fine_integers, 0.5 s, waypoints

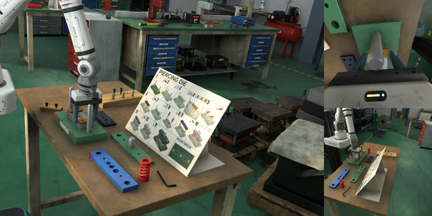R 410 -197 70, -1 11 -99, -99 -10 0, 67. Base. Camera 40 -1427 652, 47 80 -37, 88 -46 11
40978,-19706,7033,-22752,20486,1260,6707,0,0,0

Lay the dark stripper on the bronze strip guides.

41885,-19052,9533,-22698,20470,1214,6708,-50,-12,12
